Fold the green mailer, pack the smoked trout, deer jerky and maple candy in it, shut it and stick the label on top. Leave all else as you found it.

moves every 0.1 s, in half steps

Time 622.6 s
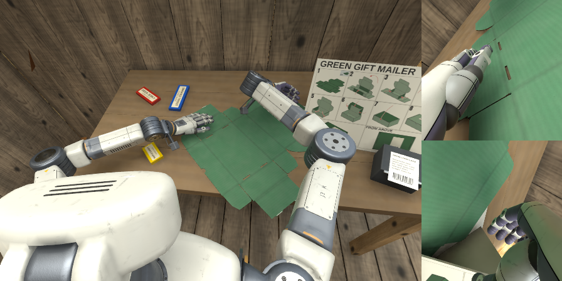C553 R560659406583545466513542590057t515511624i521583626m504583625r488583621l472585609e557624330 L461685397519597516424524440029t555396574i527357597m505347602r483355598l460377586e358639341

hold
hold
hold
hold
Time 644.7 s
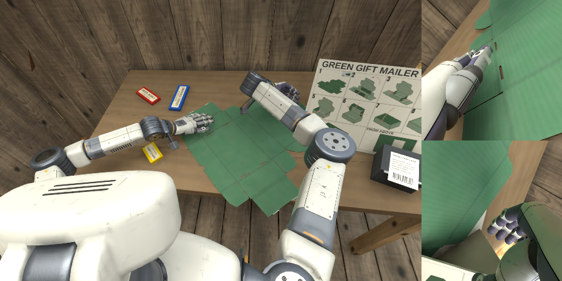C553 R560659406583545466513542590057t515511624i521583626m504583625r488583621l472585609e557624330 L461685397519597515424524440030t555396574i527356597m505346602r483356597l460377585e358639341

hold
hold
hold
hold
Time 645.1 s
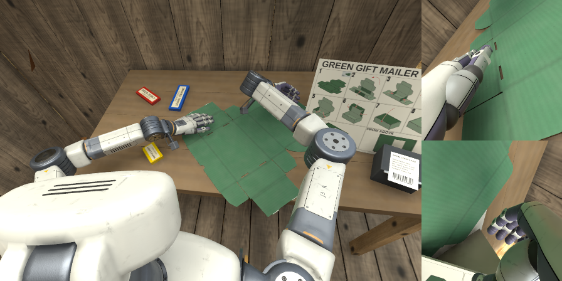C553 R560659406583545466513542590057t515511624i521583626m504583625r488583621l472585609e557624330 L461685397519597515424524440030t555396574i527356597m505346602r483356597l460377585e358639341

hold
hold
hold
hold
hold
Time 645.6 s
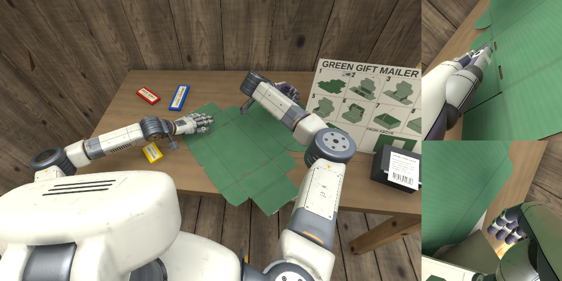C553 R560659406583545466513542590057t515511624i521583626m504583625r488583621l472585609e557624330 L461685397519597515424524440030t555396574i527356597m505346602r483356597l460377585e358639341

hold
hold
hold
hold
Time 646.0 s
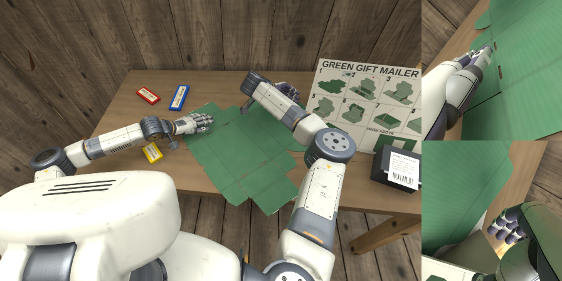C553 R560659406583545466513542590057t515511624i521583626m504583625r488583621l472585609e557624330 L461685397519597515424524440030t555396574i527356597m505346602r483356597l460377585e358639341

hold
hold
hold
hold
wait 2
